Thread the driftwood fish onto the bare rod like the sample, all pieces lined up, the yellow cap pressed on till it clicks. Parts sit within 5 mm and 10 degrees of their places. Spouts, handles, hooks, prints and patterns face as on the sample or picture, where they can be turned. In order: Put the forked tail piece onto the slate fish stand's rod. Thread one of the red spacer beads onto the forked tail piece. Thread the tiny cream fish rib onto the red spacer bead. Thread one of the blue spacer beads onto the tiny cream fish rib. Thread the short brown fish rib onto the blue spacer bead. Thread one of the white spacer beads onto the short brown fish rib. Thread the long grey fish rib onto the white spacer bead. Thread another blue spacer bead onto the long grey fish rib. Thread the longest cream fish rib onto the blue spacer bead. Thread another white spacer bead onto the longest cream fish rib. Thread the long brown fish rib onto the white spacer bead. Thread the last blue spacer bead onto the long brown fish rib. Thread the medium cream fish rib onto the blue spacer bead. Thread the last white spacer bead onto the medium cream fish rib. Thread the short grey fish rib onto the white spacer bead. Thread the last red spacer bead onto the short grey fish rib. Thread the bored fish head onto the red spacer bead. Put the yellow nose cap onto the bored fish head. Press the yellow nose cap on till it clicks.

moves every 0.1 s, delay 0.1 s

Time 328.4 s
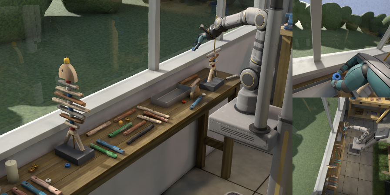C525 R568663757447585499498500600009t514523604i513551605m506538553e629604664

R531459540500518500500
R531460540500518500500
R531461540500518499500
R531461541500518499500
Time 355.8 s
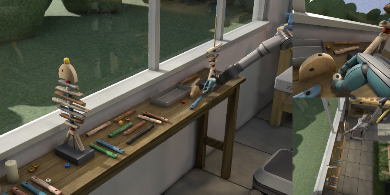C525 R585731766447585494488500599009t513522604i513551605m505537558e680650747

R502437493500494500500
R503435490500492500500i502487496m500500498
R503434488500491500500
R503434490500491500500
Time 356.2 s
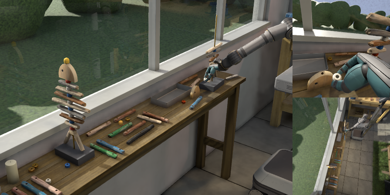C525 R586709763448585490480500598009t513522605i513551606m505537556e686636749

R502434495500490500500t501514496m500500498
R501434501500490500500
R500434509500490500500
R500435514500490500500
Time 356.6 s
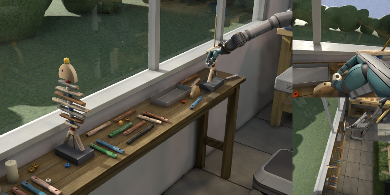C525 R586685761450585483469500595009t513523605i513551606m505537554e693624755

R501435521500490500500
R504437525499490500500
R506439530500490500500
R508441533500490500500
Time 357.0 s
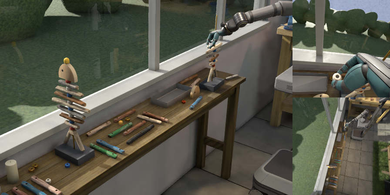C525 R587662768452585477457500590009t513523604i513551606m505537553e699615764

R510444536500490500500
R512446539500490500500
R515449542500490500500
R518453544500490500500
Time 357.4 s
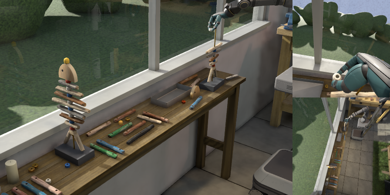C525 R592640782456585471445500584009t513523604i513551606m505537553e707609775

R521460545500492500500
R522468543500493500500
R519477536
R515485528
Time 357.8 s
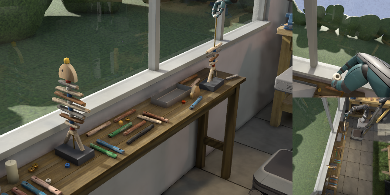C525 R598629795458585467438500579009t513523604i513551606m505537553e711607780

R509493516
hold
hold
hold
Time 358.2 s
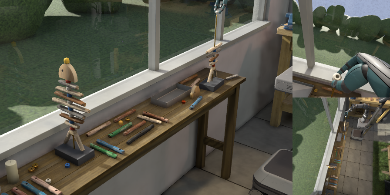C525 R601626801459585467438500578009t513523604i513551606m505537553e714606782

R499502503
R499504503
R499505503
R500505502
R500505502
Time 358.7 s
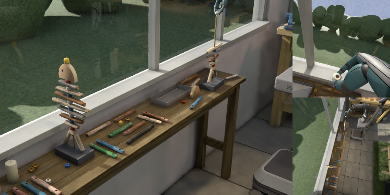C525 R601627801459585467438500578009t513523604i513551606m505537553e713606782

R500505501
R500505501
R501504501
R501503501
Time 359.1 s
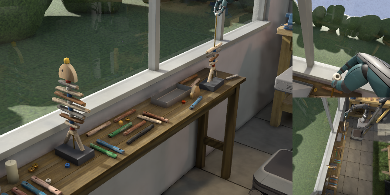C525 R601629801459585467438500578009t513523604i513551606m505537553e714606782

hold
hold
hold
R500511501
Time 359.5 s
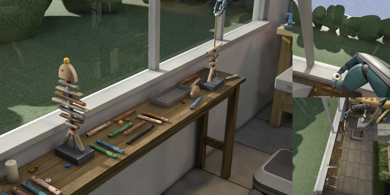C525 R601630801459585467438500578009t513523604i513551606m505537553e714606782

R500524501
R500542501
R500554501
R501563501
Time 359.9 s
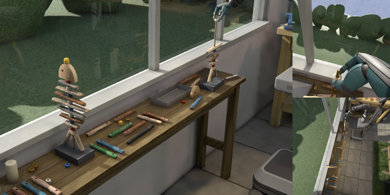C525 R601643801459585467438500578009t513523604i513551606m505537553e715606782

R501565501
R501562501
R501555501
R500544501
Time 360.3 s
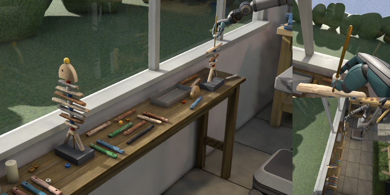C525 R601663801459585467438500578009t513523604i513551606m505537553e714606782

R500531501
R500518501
hold
hold
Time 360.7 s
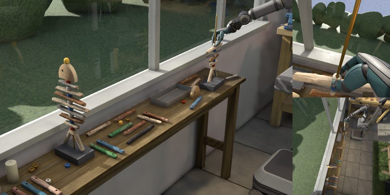C525 R601673801459585467438500578009t513523604i513551606m505537553e710608781

hold
R501501501t500510498i502490497m500501499
R501502501t500503499i501496499m500500499
Rt500499500i500501500m500499500
Rt500499500m500499501
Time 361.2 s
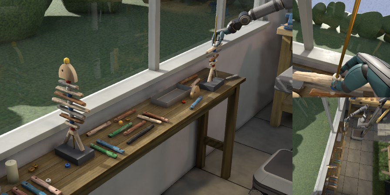C525 R601674801459585467438500578010t513522605i513551606m505538553e710608781

Rt500499500i499502500
R501499502t500498500i499502500
R506491506t500495500i499507500m500500501
R512482512t500494500i500508500m500499503
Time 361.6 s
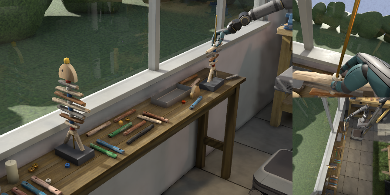C525 R601674801459585467438500578013t513520605i513554606m505537554e710608781

R521475524499500501500t500497500i500506499m500500506
R526475537498499502500t500501500
R526485549497497503500m500501505
R522499557496496505500m500500502
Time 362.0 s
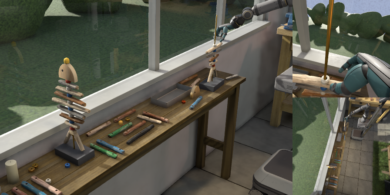C525 R608666810458584466437500578020t513516605i512561605m505536559e718605785

R514514559495495506500m500500502
R507525558495495507500
R498536550494495507500
R491546540494495507500m500500501e468521537
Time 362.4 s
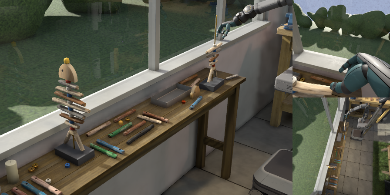C525 R613670828455579459433501575019t513517605i512562605m505536562e716607790

R487555526494495507500e467526537
R486560515494495507500
R489563505494495507500
R491563498494496506500
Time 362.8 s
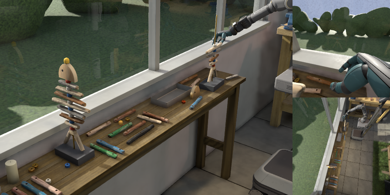C525 R609691839451571449428501569019t513518605i512562605m505536562e702618807

R490562493494496506500
R485560490494496506500
R476556488495496505500
R466550486496497504500
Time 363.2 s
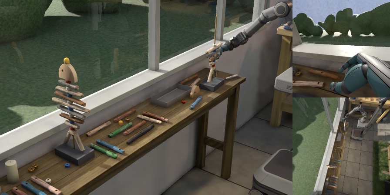C525 R605710837450564442425501566019t513518605i512562605m505536562e696628815

R457542484
R451535484
R449527484
R452521486
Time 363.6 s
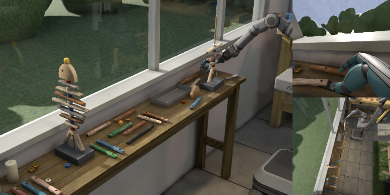C525 R589728831449560438423501563019t513518605i512562605m505536562e683650818

R461514489
R470508493
R483503496
hold
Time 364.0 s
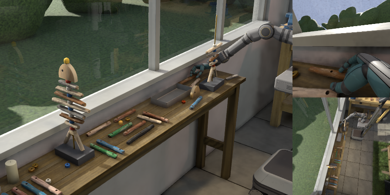C525 R576733827449560438423501564019t513518605i513561605m505536562e678660815

R498501500
hold
hold
Ri499502501
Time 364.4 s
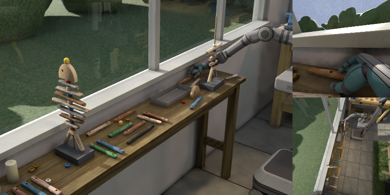C525 R574733827449560438423500564018t513518605i513560605m505536562e678662814

R501500499
R503500499498500497500
R506500498496500494500
R508500498495499493500
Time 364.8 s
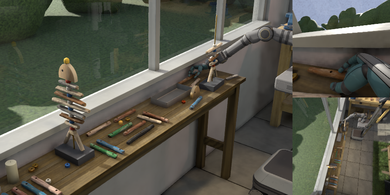C525 R575733827449560438423502564019t513517605i513561606m505536562e678661814

R510500497495500493500
R510500497
R509500497498500497500
R506498498
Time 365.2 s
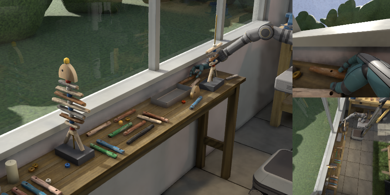C525 R578732826453560435423510564019t513517605i513562606m505536562e678657814

R502497499500500500500
R495497500502500502500i498499500
R490499501504500504500
R487501501505500506500i500499500
